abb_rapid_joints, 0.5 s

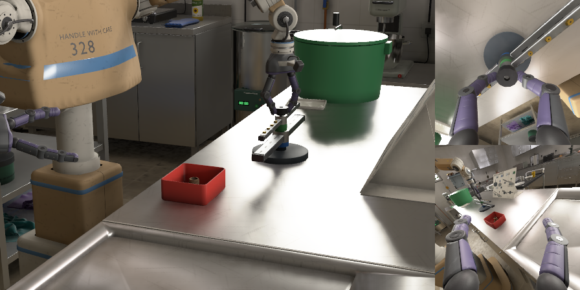R joints -5 69 25 71 -80 54 128, 371 -463 223, 56 82 -14, 75 -57 -34, 126, tips 0 -74 146, 0 74 147. L joints 114 15 -132 71 -63 32 -154, 487 253 131, 0 1 -100, -49 -87 -1, 30, tips 0 23 145, 0 -24 146. Torso joints 577. Base. Camera 1250 -1435 585, -47 83 -29, 87 49 0
T_ROB_R: MoveAbsJ [-4.8,69.3,24.6,70.5,-80.5,54.4,128.4], vmax, fine, tool0;
T_ROB_R: g_MoveTo 126.1;
T_ROB_R: Set_thumb [0.0,-74.4,146.1];
T_ROB_R: Set_index [0.0,73.6,146.7];
T_ROB_L: MoveAbsJ [114.0,15.2,-132.2,71.2,-62.9,32.4,-154.0], vmax, fine, tool0;
T_ROB_L: g_MoveTo 29.7;
T_ROB_L: Set_thumb [0.0,22.6,145.2];
T_ROB_L: Set_index [0.0,-23.7,145.9];
Set_torso [577.0];
Set_base [0.0,0.0,0.0];

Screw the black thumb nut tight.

T_ROB_R: MoveAbsJ [-4.8,69.3,24.5,70.5,-80.5,54.5,128.4], vmax, fine, tool0;
T_ROB_L: MoveAbsJ [114.2,15.2,-132.3,71.3,-62.8,32.5,-154.4], vmax, fine, tool0;
T_ROB_L: g_MoveTo 60.2;
T_ROB_L: Set_thumb [0.0,42.5,145.7];
T_ROB_L: Set_index [0.0,-41.9,146.3];
Set_base [0.0,-0.1,0.0];
